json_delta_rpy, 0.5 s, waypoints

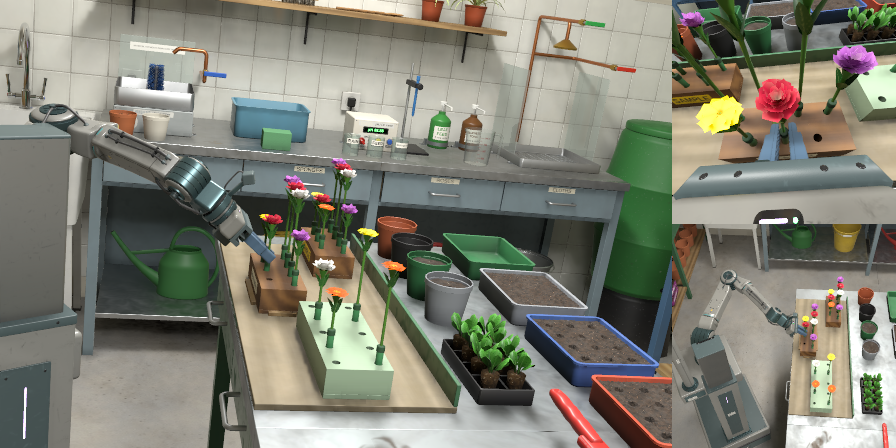R -90 -538 98, -38 -67 -64, -87 50 0, 12. Base. Camera -1358 470 637, 70 -66 -27, -65 -75 13

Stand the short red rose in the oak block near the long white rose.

{"arm": {"position": {"x": -0.8, "y": 0.4, "z": -5.1}, "grip": 0.20}}
